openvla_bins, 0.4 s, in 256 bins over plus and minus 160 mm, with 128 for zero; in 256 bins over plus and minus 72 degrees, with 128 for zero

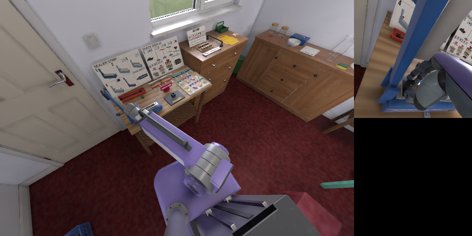R -331 -33 907, -13 53 84, -24 -84 49, 19, tips 13 30 121, 24 64 123, 5 63 122, -8 29 70, -16 30 59. Base. Camera 831, 0 -55 -84

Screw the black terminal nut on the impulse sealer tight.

128 128 128 128 140 146 56 124 114 133 129 135 130 128 133 130 128 129 131 128 128 129 128 128 128
